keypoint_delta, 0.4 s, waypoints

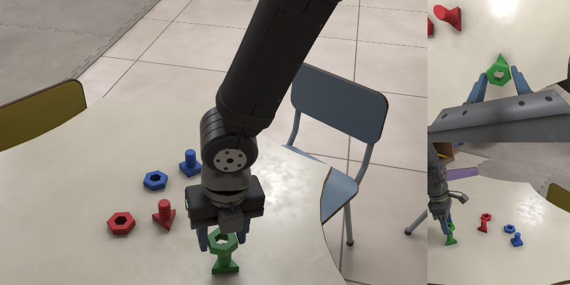R 9 570 496, -3 99 12, 97 0 24, 53. Camera 1172, 0 60 80, 100 1 0

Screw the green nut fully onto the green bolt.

R504516507510499502491499497
